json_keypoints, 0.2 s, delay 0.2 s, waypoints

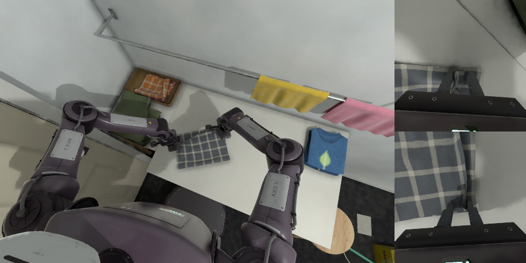R 537 -101 23, 9 17 -98, 91 38 15, 31. L 425 132 22, 15 2 -99, 91 38 14, 31. Base. Camera 213 -127 988, 29 15 -94, 22 -97 -9
{"right": {"points": [526.2, -121.4, 140.6, 513.9, -110.4, 19.1, 559.9, -91.0, 26.7]}, "left": {"points": [406.9, 129.9, 140.4, 448.0, 141.7, 25.4, 401.5, 122.2, 18.0]}, "base": [0.0, 0.0, 0.000]}

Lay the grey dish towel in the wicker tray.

{"right": {"points": [544.0, -112.9, 149.1, 531.6, -102.6, 27.5, 577.7, -83.5, 34.9]}, "left": {"points": [424.6, 137.2, 149.2, 466.0, 149.1, 34.3, 419.5, 129.5, 26.9]}, "base": [-0.1, 0.0, 0.000]}
